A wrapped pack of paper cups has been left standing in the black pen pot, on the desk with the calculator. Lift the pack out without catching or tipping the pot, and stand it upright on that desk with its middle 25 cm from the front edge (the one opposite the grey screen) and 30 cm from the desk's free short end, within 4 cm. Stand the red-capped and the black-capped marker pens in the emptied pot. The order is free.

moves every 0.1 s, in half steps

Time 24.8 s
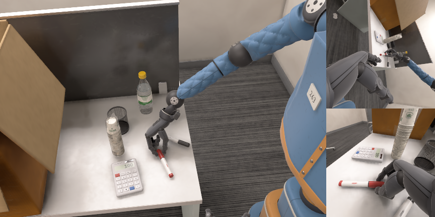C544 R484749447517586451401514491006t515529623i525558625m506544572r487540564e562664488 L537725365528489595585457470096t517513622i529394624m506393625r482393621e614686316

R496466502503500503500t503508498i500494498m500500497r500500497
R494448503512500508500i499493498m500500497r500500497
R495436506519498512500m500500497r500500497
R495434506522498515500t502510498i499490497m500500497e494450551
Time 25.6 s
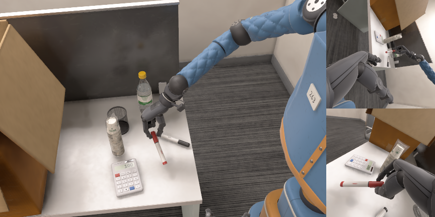C544 R479727451501598479400499491006t516529623i525559625m506544565r487541558e564652504 L537725365528489595585457470096t517513622i529394624m506393625r482393621e614687316

R491446510532498521500
R488450510532498521500t504517495r500501499
R485454511532498521500t504515496i499486495r500501499
R484460515533498520500t503510498i499491497
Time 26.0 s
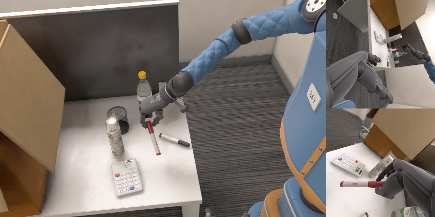C544 R475715455483598506402484487006t516529623i525559625m506545564r486543556e565651505 L537725365528489595585457470096t517513622i529394624m506393625r482393621e614687316

R481462518533498520500t503508498i499493498m500500499
R478462521533498520500
R476462524532498521500t503508498
R472464528532498521500
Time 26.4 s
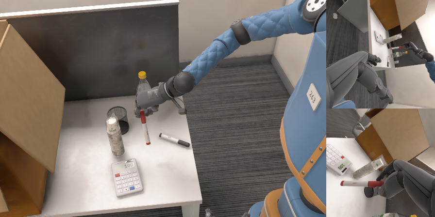C544 R469707461468590529406473480007t517529623i525560625m506545563r486543556e564651504 L537725365528489595585457470096t517513622i529394623m506393625r482393621e614687316

R469468531532498518500e487492494
R465470536532498518500e484492494
R462468539532498521500e488496492
R459470542532498521500i499491497m500500501
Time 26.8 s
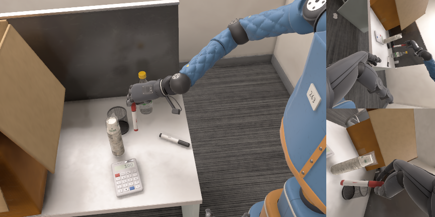C544 R460700470455575549411466471007t517529623i525560625m506545563r486543556e562650503 L537725365528489595585457470096t517513622i529394623m506393625r482393621e614687316

R455470543532498521500
R453474546533498520500
R453476549532498518500
R462480541523498516500t502509498
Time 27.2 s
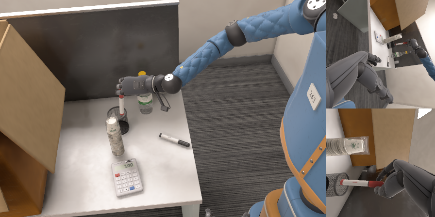C544 R449695481445554564416462461007t517529623i525560625m506545564r486543556e559650500 L537725365528489595585457470096t517513622i529394624m506393625r482393621e614686316

R474486528516498512500t502510497i499489496
R487490515t502509498i499491497
R497494503503500503500t502508498i499492497
hold
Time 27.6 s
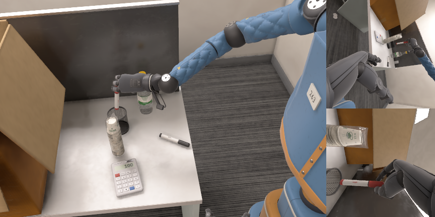C544 R446693484443548566418461458007t517529623i525559625m506545564r486543556e558650499 L537725365528489595585457470096t517513622i529394624m506393625r482393621e614686316

hold
R503514500
R503532500
R504556498
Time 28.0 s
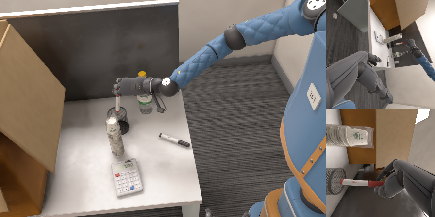C544 R446698484443548567418460458007t517529623i525559625m506545564r486543556e558652497 L537725365528489595585457470096t517513622i529394624m506393625r482393621e614686316

R506572500497500500500e493526464
R507580498e492526458
R506572500t502509498i499491497
R506558500
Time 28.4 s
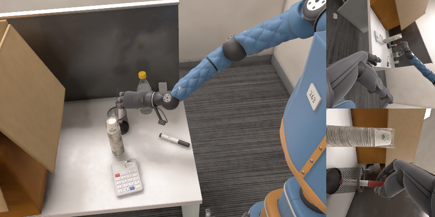C544 R447716484443549566418460459007t517529623i525559625m506545564r486543556e556658488 L537725365528489595585457470096t517513622i529394624m506393625r482393621e614686316

R506538500t502508498i499492497
R506524500
R503512500
R503504500
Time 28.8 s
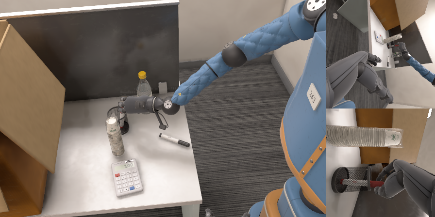C544 R448721484443549566418460459007t517528623i525559625m506545564r486543556e556661483 L537725365528489595585457470096t517513622i529394624m506393625r482393621e614686316

R501498499499500499500
hold
hold
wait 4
R504496501
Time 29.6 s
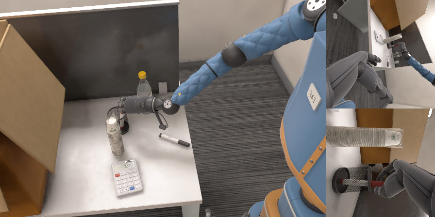C544 R447721484443550566418460459007t517528623i525559625m506545564r486543556e556660483 L537725365528489595585457470096t517513622i529394624m506393625r482393621e614686316

hold
R503496500
hold
Rt501504499i500496499
Rt500499500i500499500
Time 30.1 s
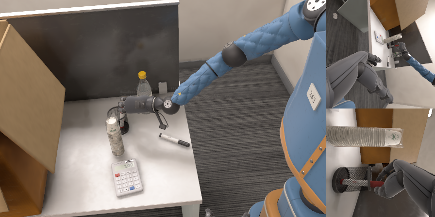C544 R448721484443550566418460459008t517528623i525560625m506545564r486543556e556660483 L537725365528489595585457470096t517513622i529394624m506393625r482393621e614686316

Ri500501500
Rt500499500i500502500
Rt500498500i500502500
Rt500497500i500503500
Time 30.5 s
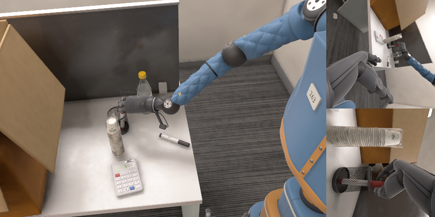C544 R448721484443550566418460459010t517526623i525562625m506545564r486543556e556660483 L537725365528489595585457470096t517513622i529394623m506393625r482393621e614686316

Rt500493500i501509500m500499504r500499504
Rt500495500i501509500m500500506r500499505
Rt500498500m500500506r500499505
Rm500500506r500499505
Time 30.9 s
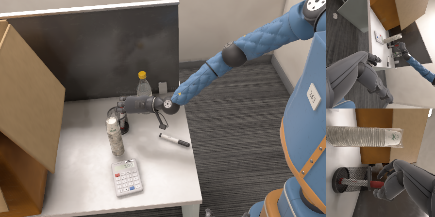C544 R448721484443550566418460459020t517521623i526570625m506544569r487542561e556660483 L537725365528489595585457470096t517513622i529394623m506393625r482393621e614686316

Rm500500505r500499505
Rm500499504r500499504
Rr500499503
Rm500500501
Rr500500501
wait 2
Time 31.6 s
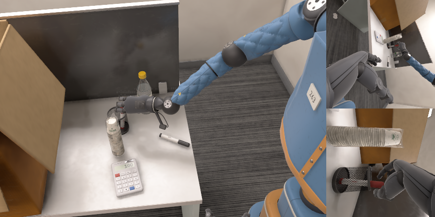C544 R448721484443550566418460459019t517522624i526571625m506544575r487540567e556660483 L537725365528489595585457470096t517513622i529394624m506393625r482393621e614686316

R510484492
R516470485
R530458476
R545454465500496497500
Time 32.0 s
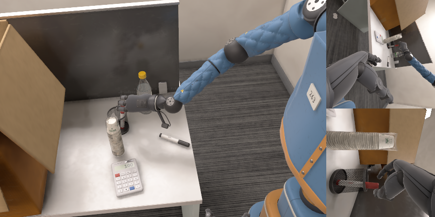C544 R451716481443550566418460459019t517522624i526571625m506544575r487540567e559660489 L537725365528489595585457470096t517513622i529394624m506393625r482393621e614686316

R565472462498490493500
R580494462497484489500e535484556
R586516465496480483500
R586528468495476482500
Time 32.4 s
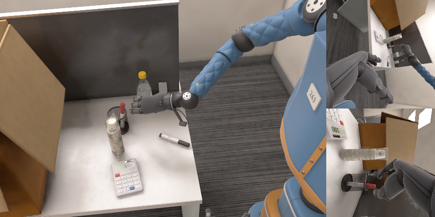C544 R467714473441556558420466451019t517522624i526571625m506544575r487540567e567656502 L537725365528489595585457470096t517513622i529394624m506393625r482393621e614687316

R589534468495474482500
R589536468495476482500
R589536468495478482500
R589536468496478483500e527488524
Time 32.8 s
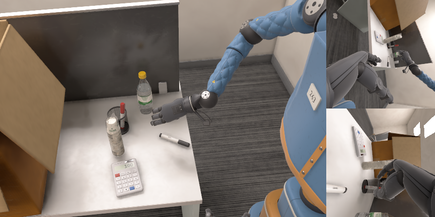C544 R486723465440566545426475438019t517522624i526571625m506544575r487540567e576654509 L537725365528489595585457470096t517513622i529394624m506393625r482393621e614687316

R589536468497478486500e522490520
R586536468497480486500
R586536468497484486500
R582532469497484486500
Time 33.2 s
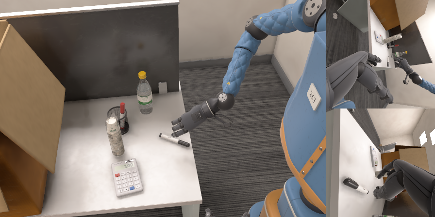C544 R505731458442574534433481428019t517522624i526571625m506544575r487540567e581653513 L537725365528489595585457470096t517513622i529394623m506393625r482393621e614687316

R565524476498488490500
R545516484498492493500
R524508492
hold
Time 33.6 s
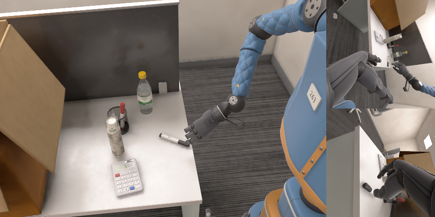C544 R515736454444578529437483424019t517522624i526571625m506544575r487540567e584654514 L537725365528489595585457470096t517513622i529394624m506393625r482393621e614687316

R501498499
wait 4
R501498499
hold
hold
hold
R497508500t500496500i500504500
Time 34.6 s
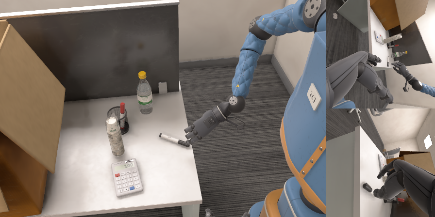C544 R515736454444578529437483424019t517522624i526571625m506544575r487540567e584654514 L537725365528489595585457470096t517513622i529394624m506393625r482393621e614687316

R492522503
R489534506
R487540505500498500500
R489536506
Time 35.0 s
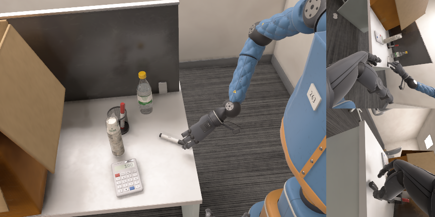C544 R512745455444578529438483423025t517518623i526575625m506544575r487540567e584658510 L537725365528489595585457470096t517513622i529394624m506393625r482393621e614687316

R493526505e492512485
R494514503
R496506502
R500502500
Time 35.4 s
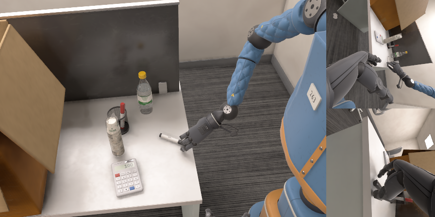C544 R511748456444578529438483423025t517518623i526575625m506544575r487540567e583660508 L537725365528489595585457470096t517513622i529394624m506393625r482393621e613686316

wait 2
Rt500506500i499495500
hold
Ri500494500
Rt500504500i499494500
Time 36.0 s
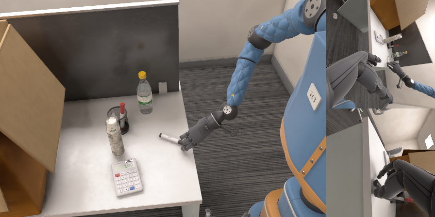C544 R511748456444578529438483423017t517523623i526570625m506544575r487540567e583660508 L537725365528489595585457470096t517513622i529394624m506393625r482393621e613686316

R501498499t500504500i499494500
Ri499494500
Rt500504500i499494500
Rt500504500i499494500
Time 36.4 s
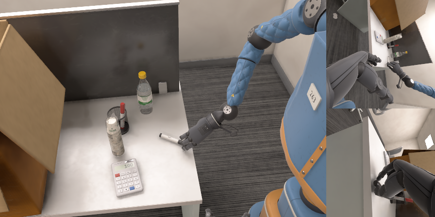C544 R511748456444578529438483423010t517527624i525563625m506544575r487540567e583660508 L537725365528489595585457470096t517513622i529394624m506393625r482393621e613686316

Rt500504500i499494500
Rt501502500i500496499
Rt501508498i499490496m500500498r500500498
Rt502515495i499485493m500500497r500500497
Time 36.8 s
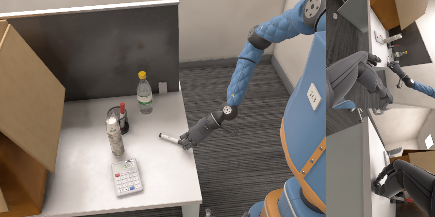C544 R511748455444578529438483423007t516528624i525560625m506544574r487540567e583660508 L537725365528489595585457470096t517513622i529394624m506393625r482393621e613686316

R500490500t502518494i499484493
R499478499499500501500t503518495i499484494m500500497r500500497
R493464496494504500500m500500497r500500497
R484452494490512499500m500500497
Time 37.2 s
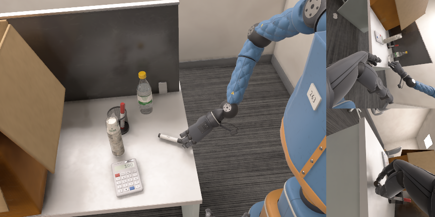C544 R510744455444578528437482425005t515530623i525559625m506544570r487540563e583658510 L537725365528489595585457470096t517513622i529394624m506393625r482393621e613686316

R476444491483518498500m500500497r500500497
R468444487477522498500
R465446485476524497500t505517495m500500497r500500497
R464446483473526497500
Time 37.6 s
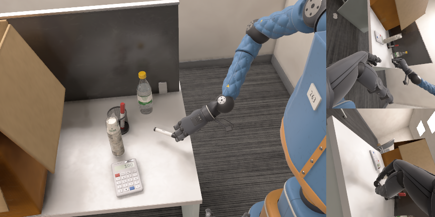C544 R504733453450583523426473439005t515530623i525559625m506544567r487540560e581655511 L537725365528489595585457470096t517513622i529394624m506393625r482393621e613686316

R462444485473526497500i499483493m500500497r500501498e480492498
R462446485473526497500e477492495
R464446486474526498500
R467450486476526497500m500501499r500501499
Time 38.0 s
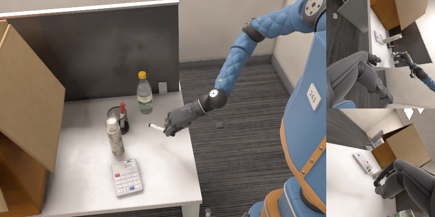C544 R495722449456589515415464462005t515530623i525559625m506544564r487541558e577654510 L537725365528489595585457470096t517513622i529394624m506393625r482393621e613686316

R467452489474526496500
R467456492473526497500
R470460494474526498500
R470464497474526498500
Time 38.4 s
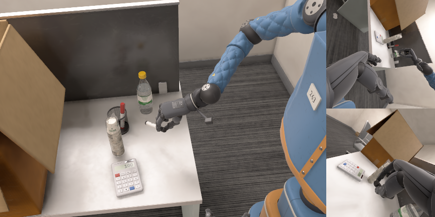C544 R488713447461592505409462487006t515530623i525559625m506545564r487542557e574655508 L537725365528489595585457470096t517513622i529394624m506393625r482393621e613686316

R469464501473526497500
R468466506473526497500
R466468507474524498500
R466472510476526497500e483498492
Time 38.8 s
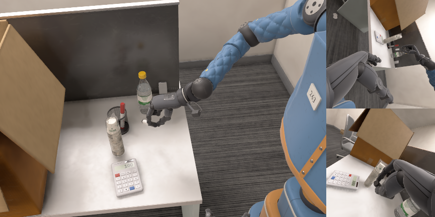C544 R480706448463593494408464513006t515530623i525559625m506545564r487542557e572655506 L537725365528489595585457470096t517513622i529394624m506393625r482393621e614686316

R465472514474526496500
R465472517473526497500
R464476521474526498500
R463478523474526498500
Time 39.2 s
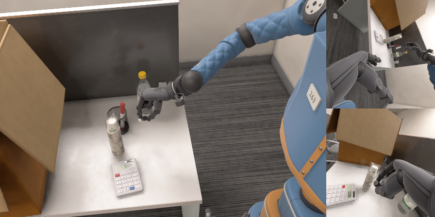C544 R472701451463591482412472538006t515530623i525559625m506545564r487542557e569655504 L537725365528489595585457470096t517513622i529394624m506393625r482393621e614687316

R462478527474526496500
R462480530474526496500
R459482533474526498500
R459484536474526498500
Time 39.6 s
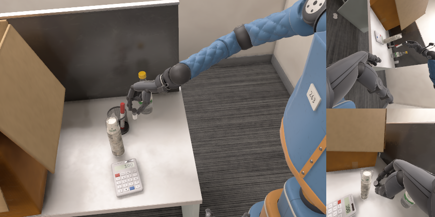C544 R463697458461588472421484559006t515530623i525559625m506545564r487542557e566655502 L537725365528489595585457470096t517513622i529394624m506393625r482393621e614687316

R459486539473526497500
R459488542473526497500
R457488544476526497500e477490487
R456490549476526497500e474488484
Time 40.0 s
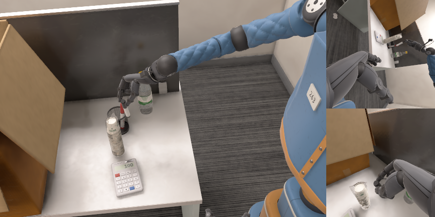C544 R453695467457582463434500576006t515530623i525559625m506545564r487542557e562654499 L537725365528489595585457470096t517513622i529394624m506393625r482393621e614687316

R456492552474526498500e474490481
R456496554474526498500
R457496553473526497500t506517495r500501499
R458496551474526496500
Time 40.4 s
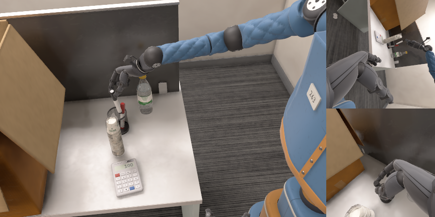C544 R442694479450575456451518585006t516530623i525559625m506545564r486542557e556652495 L537725365528489595585457470096t517513622i529394623m506393625r482393621e614686316

R465496541479522497500
R476496529486516498500
R488496519492510500500
hold
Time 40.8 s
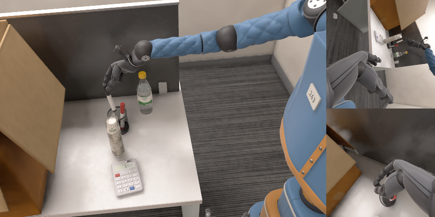C544 R436694486446570453462530587006t517529623i525559625m506545564r486543556e550649491 L537725365528489595585457470096t517513622i529394623m506393625r482393621e614686316

hold
hold
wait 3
R504496498
Rt503518494
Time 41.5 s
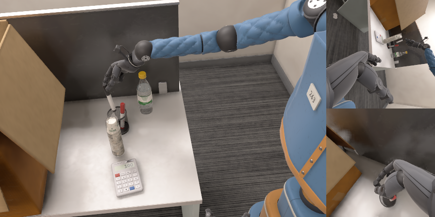C544 R436694486446570453462530588006t517529623i525559625m506545564r486543556e551649491 L537725365528489595585457470096t517513622i529394624m506393625r482393621e614686316

hold
hold
R503512500500504500500
R504532501500506500500
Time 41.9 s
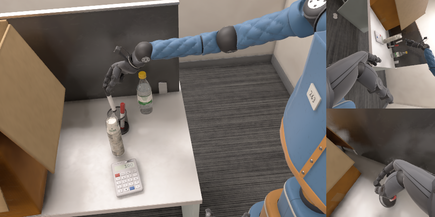C544 R436697486445570454464530588006t516530623i525559625m506545564r486543556e550650490 L537725365528489595585457470096t517513622i529394624m506393625r482393621e614686316

R506556503500510500500
R504572504500512503500
R503580503500512503500
R503574503500512503500
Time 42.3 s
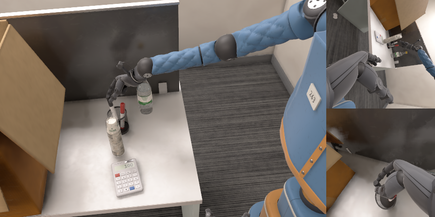C544 R436713487441569458471530591006t516530623i525559625m506545564r486543556e549653483 L537725365528489595585457470096t517513622i529394624m506393625r482393621e614686316

R504556501501508501500
R504538501501504501500
R503520500
R504512498
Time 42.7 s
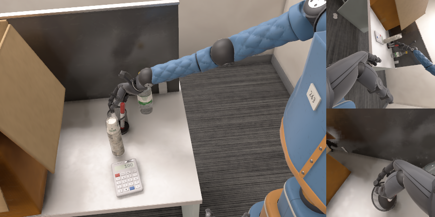C544 R436722488439568460473529592006t516530623i525559625m506545564r486543556e544652474 L537725365528489595585457470096t517513622i529394624m506393625r482393621e614686316

hold
R506498500501502499500
hold
hold
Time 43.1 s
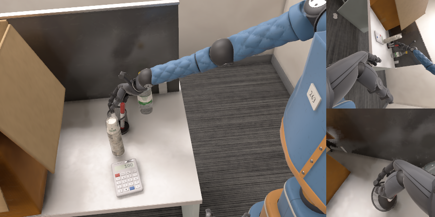C544 R436722488439569461474529592006t517530623i525559625m506545564r486543556e543651473 L537725365528489595585457470096t517513622i529394624m506393625r482393621e614686316

R504498498t503513496i499487495
Rt501504499i500496499
Rt500499500i500501500
Rt500499500
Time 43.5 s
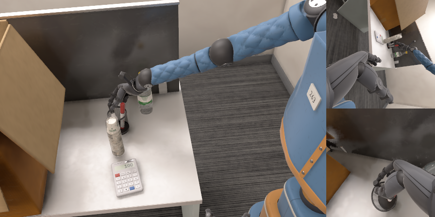C544 R436722488439569461474529592008t517528623i525560625m506545564r486543556e543651473 L537725365528489595585457470096t517513622i529394623m506393625r482393621e614686316

Rt500499500i500502500
Rt500498500i500502500
Rt500495500i501507500m500500502r500499502
Rt500490500i501512500m500499505r500499505
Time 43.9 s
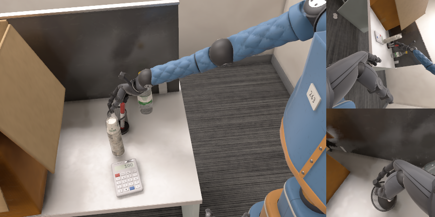C544 R436722488439569461474529592014t517524623i525565625m506545565r486542557e543651472 L537725365528489595585457470096t517513622i529394624m506393625r482393621e614686316

Rt500493500i501510500m500498507r500499506
Rt500497500m500499508r500499505
Rr500499505
Rm500501504r500499504
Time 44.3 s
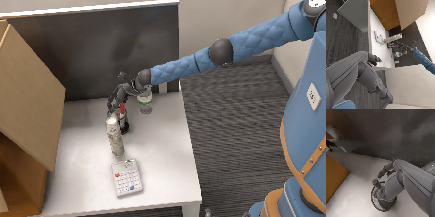C544 R436722488439569461474529592022t517519623i526573625m506544573r487541564e543651472 L537725365528489595585457470096t517513622i529394624m506393625r482393621e614686316

Rr500499504
R509482502
R513468506m500500501
R524454509e544520567
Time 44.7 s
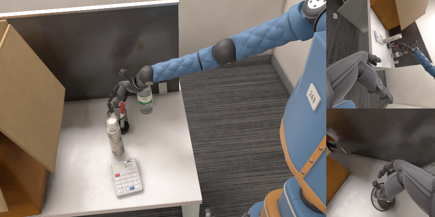C544 R437719488439569461474529592022t517520623i526573625m506544575r487540567e547654478 L537725365528489595585457470096t517513622i529394623m506393625r482393621e614686316

R531442504e547514570
R544440494
R550436481
R556440465
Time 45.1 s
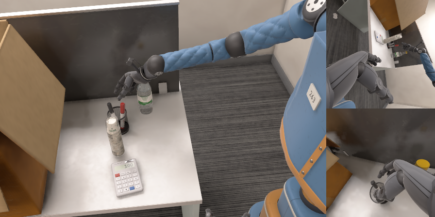C544 R447705486439569462474528592022t517520623i526573625m506544575r487540567e559657493 L537725365528489595585457470096t517513622i529394624m506393625r482393621e614687316

R560444452
R563450446
R561452445e530500527
R550460454e521498519
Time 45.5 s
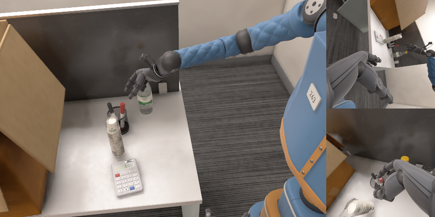C544 R460695475438569462474528592022t517520623i526573625m506544575r487540567e568659500 L537725365528489595585457470096t517513622i529394623m506393625r482393621e614687316

R537472466499498499500
R520482481
hold
hold
